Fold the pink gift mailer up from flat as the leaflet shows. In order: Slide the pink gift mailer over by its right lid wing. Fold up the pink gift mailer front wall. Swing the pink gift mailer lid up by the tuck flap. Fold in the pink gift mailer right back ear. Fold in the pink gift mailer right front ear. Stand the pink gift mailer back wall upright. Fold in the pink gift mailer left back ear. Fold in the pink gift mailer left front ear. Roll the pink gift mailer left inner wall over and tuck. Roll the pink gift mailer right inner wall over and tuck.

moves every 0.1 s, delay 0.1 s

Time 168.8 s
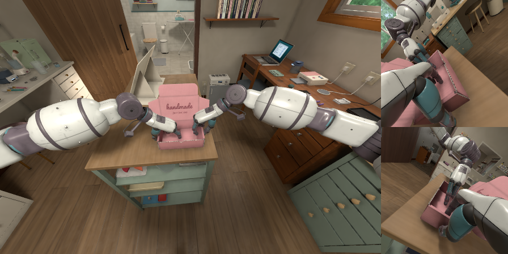C545 R512619360486599500401486495006t522538653i524576653m509555580e635566299 L470621357497598521400498492068t521502653i521382655m508445593e353565285 E494546

R501502501500500496500t502524492i503480493m500500502
R502502501500500497500
R502502501500500497500t503524492i504477492
R503501501499500497500t503525491i504476491
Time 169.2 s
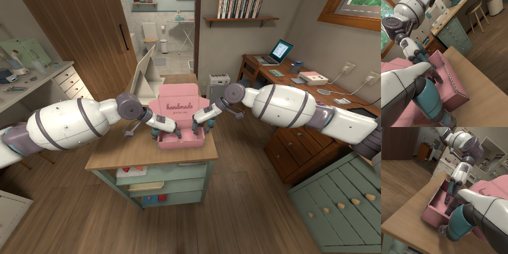C545 R512619360490599500401490495006t522540653i524577654m509555581e634565300 L470621357497598521400498492068t521502653i522382654m508445593e353565285 E494546

R503501501499500497500e499493504
R503500501t503526490i505474490m500501500
R503498502 Li503503501
R502497502t503528489i505473489m500500499
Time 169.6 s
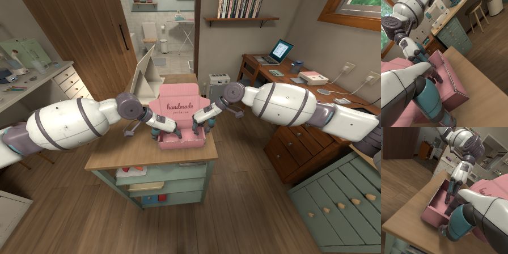C545 R513619360492600500400492495006t522540653i525576654m509555581e634562301 L470621357497598521400499492069t521502653i522380654m508445593e353565285 E494546

R502496501 Li503505502
R501496501t502530488i503472488m500500499 Li503506502
Rt502531488i503471488 Li502507502
Rt503533487m500500499
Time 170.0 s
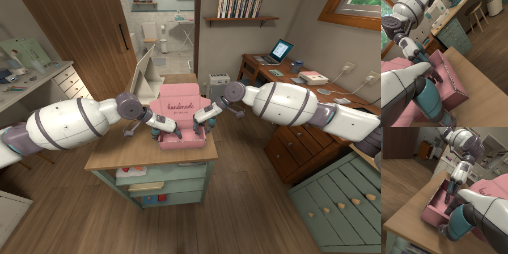C545 R513619360493600499400493495002t523541652i525571653m509556580e634562301 L470621357497598521400499493069t521502653i522379655m508445593e353565285 E494546

Rt503534486i504476489 Li502508501
R499497500500499500500t503535485i501479490 Li502508501
hold
Li503508501
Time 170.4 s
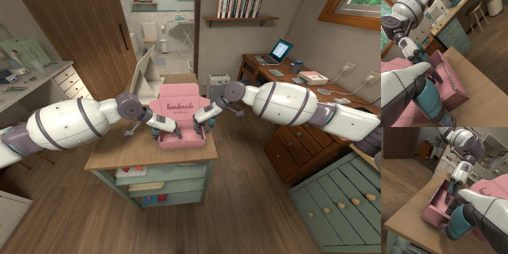C545 R513618360493600500400493494000t522543652i525566652m509556579e634562301 L470621357497598520400499493068t521502653i521380654m508445593e353565285 E494546

Li503509502
Rt504528489i503482493m500500499
R498499501500500499500t503522493i502489496
R498500501t503515495i501495498 Li503510502
R498502501500500499500t502512496i500498499
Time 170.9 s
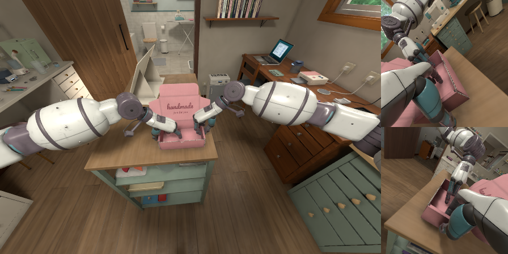C545 R513618360494600500400494494000t522543653i525567652m509556578e634562301 L470621357497598521400498493068t521502653i521381654m508445593e353565285 E494546

R498504501500500499500t502509497i499500500
R498505501500500499500t502508498i500501500 Li503510502
R498507500500500499500t502506499i500501501
R498509500i500502501 Li503510502
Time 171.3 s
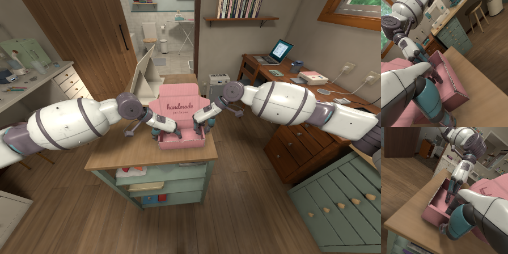C545 R513619360495600500400495495000t522543653i525569653m509556578e633562302 L470621357497598521400498493068t521502653i521381655m508445593e353565285 E494546

R498510500t502505499m500500501
R499512500499500499500t500504499m500500502
R499513500m500499504 Li503511501
R499513500499500499500
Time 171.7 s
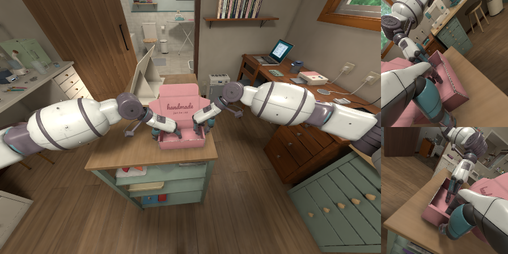C545 R513619361496600501400496495001t522542653i525571654m509556576e633562302 L470621357497598521400498492068t521502653i521381655m508445593e353565285 E494546

R499512500t500504499m500499505
Li504512502
Rm499499505
Rm499499506
hold
Rm500500506 Li504512503
hold
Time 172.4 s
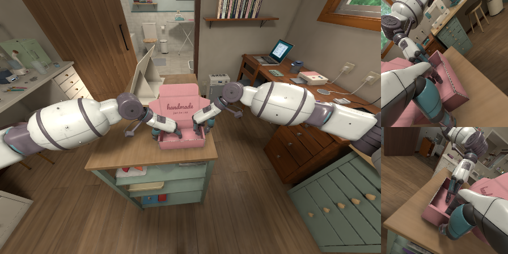C545 R513620361496600501400496495000t522542653i525571654m509555577e633562302 L470621357497598521400498492068t521502653i521381654m508445593e353565285 E494546

hold
Li505512502
hold
Li505513502
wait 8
Li504513501
hold
hold
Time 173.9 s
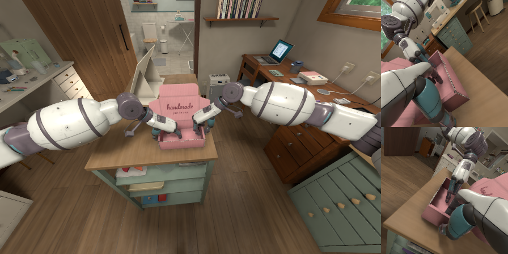C545 R513619361496600501400496495001t522542653i525571654m509555577e633562302 L471621357497598521400498492068t521502653i521382654m508445593e353565285 E494546

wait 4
Li505514502
hold
Li505514503
Li504514503
hold
hold
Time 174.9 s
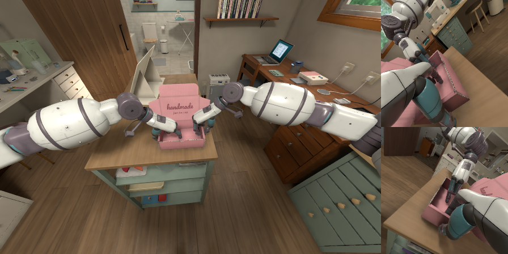C545 R513619361496600501400496495001t522542653i525571654m509555577e633562302 L471621358497598521400498492068t521502653i521382655m508445593e353565285 E494546

hold
hold
hold
hold
hold
hold
hold
Li504514501
hold
hold
hold
hold
Li504514502
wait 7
Li504514503
hold
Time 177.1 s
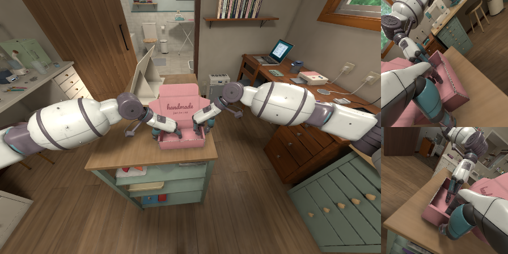C545 R513619361496600501400496495001t522542653i525571654m509555577e633562302 L471621358497598521400498492068t521502653i522382654m508445593e353565285 E494546

hold
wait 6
Li503514501
hold
hold
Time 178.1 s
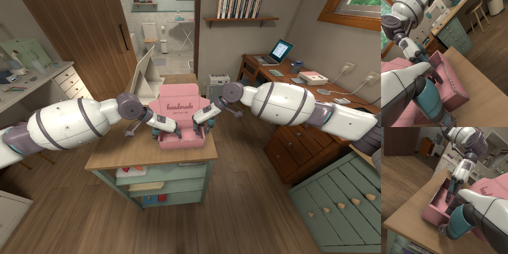C545 R513619361496600501400496495001t522542653i525571654m509555577e633562302 L471621357497598521400498492067t521502653i521382655m508445593e353565285 E494546

hold
Li504514502
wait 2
R500507500t500503499i500501500
R500502500t499498500i499506501m500500506
R500498501t499485500i497518501m500499511
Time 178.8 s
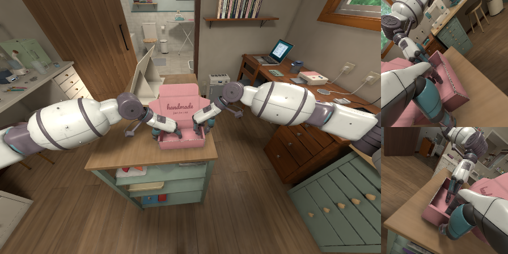C545 R513619360496600501400496495001t522542653i525572654m509555579e633562302 L471621357497598521400498492067t521502653i521382654m508445593e353565285 E494546

R501495501t499476501i497525501m500500507
R501495501t500478500i498522500m500500505 Li504514502
Rm500500503
R500500501m500500506
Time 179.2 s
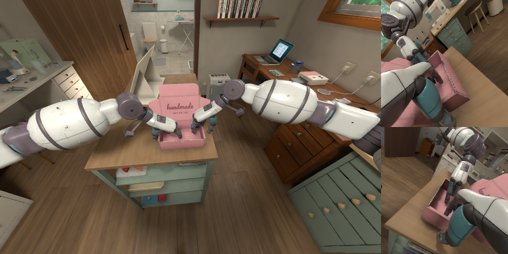C545 R514617360496600500400496495035t521520654i522597655m509554588e633561302 L471621357497598521400499493068t521502653i521382654m508445593e353565285 E494546

R499499501
R500489501 L497507500
R500477501e501488502 L497501500
R501466501e503483502 L498486500
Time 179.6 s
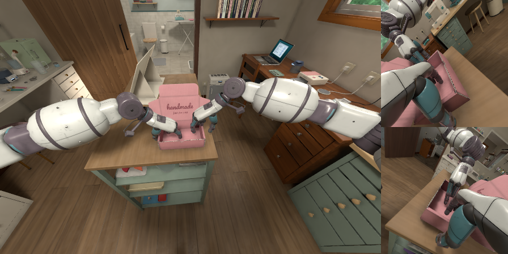C545 R514614360496600500400496495039t521517653i522599655m509554593e633561302 L471621357497598520400498492067t521502653i522384655m508445593e353565285 E494546

R502462500e504482501 L499469500
R508461497501500501500 L502456501i499495499
R516461495503500503500 L502453501i497488498
R527465490505499505500 L499456498499501501500i497488498e498479504
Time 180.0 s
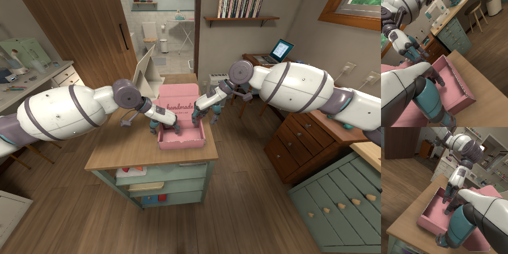C545 R516598359496600502400496495040t521517653i522599655m509554593e636554301 L471608357493598520400495493063t521502653i524392656m508445593e354560287 E494546

R536468487507499506500 L492458497500501499500e493480497
R541470485509499507500 L478465493500501496500i499497500e482486480
R542472484509499507500 L465472488500501493500e474493465
R535475487508499506500 L455475485500502491500e469493454
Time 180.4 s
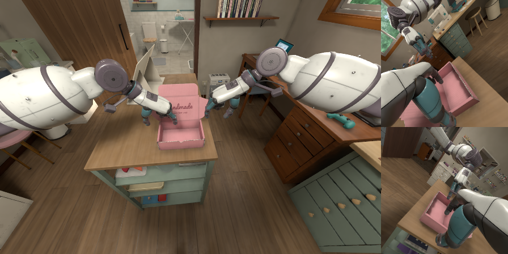C545 R529585354487598513401488492040t521517653i522599655m509554593e647549287 L465592355497598520400498494068t521502653i522382654m508445593e350553285 E494546

R525483489505500505500 L451479484500502490500e469496448
R513492495502500503500 L451480485500502489500e473495448
L455482487500502490500e478494453
L466487491500502493500
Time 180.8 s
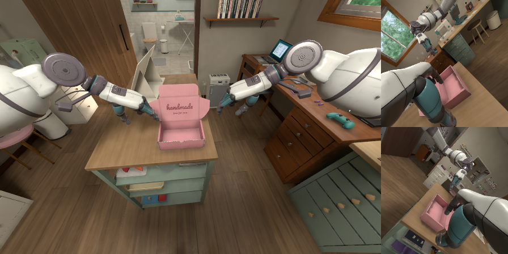C545 R538578351481596520402483491040t521517653i522599655m509554593e657545273 L447582349511597521401512497068t521502653i522382655m508445593e338550266 E494546

L478492495499501496500
L490497497499500498500
L497500499
hold
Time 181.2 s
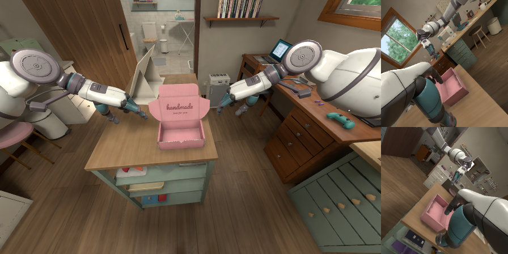C545 R538579351481596519402483491040t521517653i522599655m509554593e657545273 L439579347517596521402518498068t521502653i522382655m508445593e333549256 E494546

hold
hold
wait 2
R500499499
hold
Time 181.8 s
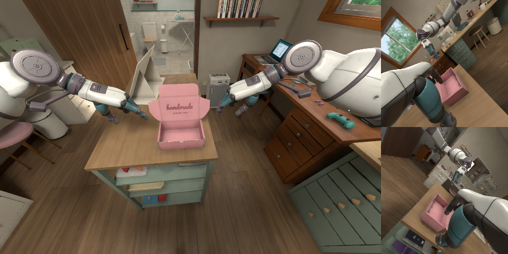C545 R538579351481596519402483491040t521517653i522599655m509554593e657545273 L439579347517596521402517498068t521502653i522382655m508445593e333549256 E494546

hold
hold
hold
hold
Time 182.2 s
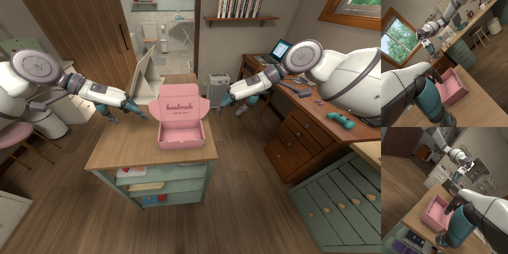C545 R538578351481596519402483491040t521517653i522599655m509554593e657545273 L439579347517596521402517498068t521502653i522382655m508445593e333549256 E494546

hold
hold
hold
hold
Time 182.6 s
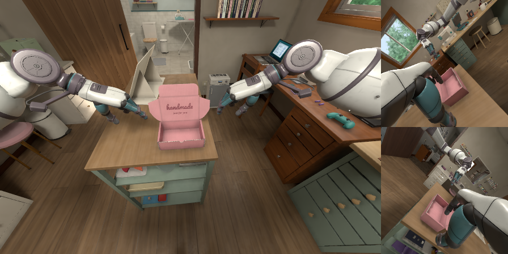C545 R538578351481596519402483491040t521517653i522599655m509554593e657545273 L439579347517596521402517498068t521502653i522382655m508445593e333549256 E494546

done
